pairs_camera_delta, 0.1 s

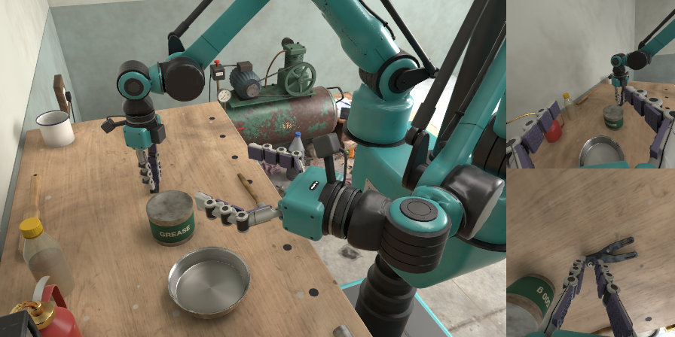R -247 25 948, -1 81 59, 28 -56 78, 19. L -39 7 547, -85 -26 46, 53 -53 66, 116. Camera 619, 1 -81 -59

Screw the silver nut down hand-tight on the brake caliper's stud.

R: position x=+0 y=-1 z=+0 rotation rx=+0.0 ry=+0.0 rz=+0.0 grip=-11 | L: position x=+0 y=+0 z=+0 rotation rx=+0.0 ry=+0.0 rz=+0.0
